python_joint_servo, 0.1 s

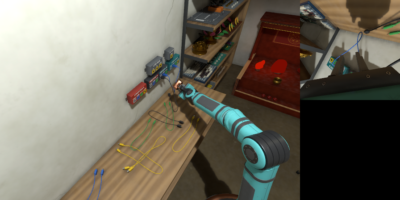R joints 31 8 107 58 -3 -99, 786 -447 169, 76 -52 -39, 20 76 -62, 35. Camera 213 449 1037, 52 -51 -68, -73 -68 -6
arm.servo_j([0.540, 0.136, 1.860, 1.012, -0.058, -1.729])
arm.gripper.move(0.035)

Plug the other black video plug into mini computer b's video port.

arm.servo_j([0.528, 0.170, 1.860, 1.364, -0.122, -1.867])
